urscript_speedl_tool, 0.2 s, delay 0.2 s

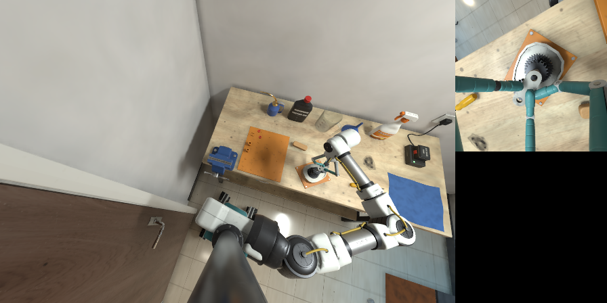R 537 989 278, 6 98 -18, -29 19 94, 8, tips 0 -20 166, 0 9 165, -1 -1 161. Base. Camera 1097, -1 93 36, 100 1 0

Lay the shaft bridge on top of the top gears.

speedl(in_tool([0.002, 0.003, 0.006, -0.11, -0.01, -0.02]), a=5)
rq_move(255)
set_thumb([0.000, 0.000, 0.000])
set_index([0.000, 0.000, 0.000])
set_middle([0.000, 0.000, 0.000])
set_base([0.000, 0.000, 0.00])
